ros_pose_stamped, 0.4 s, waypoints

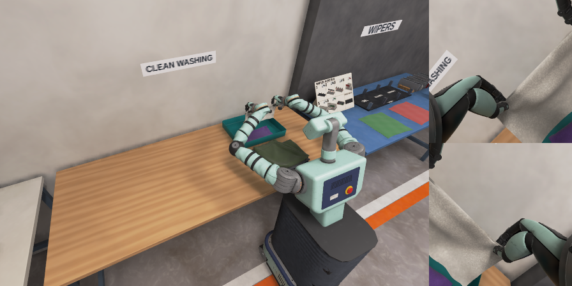R 699 -98 262, 45 1 -89, 89 0 45, 2, tips 11 37 102, 14 51 105, 3 51 105. L 698 103 260, 45 0 -89, -89 0 -45, 2, tips 13 -36 103, 14 -51 105, 4 -50 106. Base. Camera -368 800 1064, 70 -29 -65, -40 -92 -2
right_pose: {position: {x: 0.6989, y: -0.0984, z: 0.2619}, orientation: {x: 0.687, y: 0.688, z: 0.167, w: 0.163}}
right_gripper: {position: 0.0021}
right_thumb: {thumb_x: 0.0112, thumb_y: 0.0367, thumb_z: 0.1019}
right_index: {index_x: 0.0138, index_y: 0.0514, index_z: 0.1047}
right_middle: {middle_x: 0.0033, middle_y: 0.0514, middle_z: 0.1049}
left_pose: {position: {x: 0.6981, y: 0.1033, z: 0.2604}, orientation: {x: -0.688, y: 0.687, z: -0.166, w: 0.164}}
left_gripper: {position: 0.0015}
left_thumb: {thumb_x: 0.0129, thumb_y: -0.0365, thumb_z: 0.1027}
left_index: {index_x: 0.0144, index_y: -0.0512, index_z: 0.1053}
left_middle: {middle_x: 0.0037, middle_y: -0.0501, middle_z: 0.1055}
base: {forward: 0.0000, left: 0.0000, turn_left: 0.000}

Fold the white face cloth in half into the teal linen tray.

right_pose: {position: {x: 0.6987, y: -0.0986, z: 0.2621}, orientation: {x: 0.687, y: 0.688, z: 0.166, w: 0.164}}
right_gripper: {position: 0.0000}
right_thumb: {thumb_x: 0.0160, thumb_y: 0.0580, thumb_z: 0.0905}
right_index: {index_x: 0.0164, index_y: 0.0326, index_z: 0.0969}
right_middle: {middle_x: 0.0038, middle_y: 0.0430, middle_z: 0.1010}
left_pose: {position: {x: 0.6978, y: 0.1035, z: 0.2607}, orientation: {x: -0.688, y: 0.687, z: -0.167, w: 0.165}}
left_gripper: {position: 0.0000}
left_thumb: {thumb_x: 0.0163, thumb_y: -0.0591, thumb_z: 0.0908}
left_index: {index_x: 0.0167, index_y: -0.0311, index_z: 0.0963}
left_middle: {middle_x: 0.0041, middle_y: -0.0403, middle_z: 0.1006}
base: {forward: 0.0001, left: 0.0001, turn_left: 0.000}
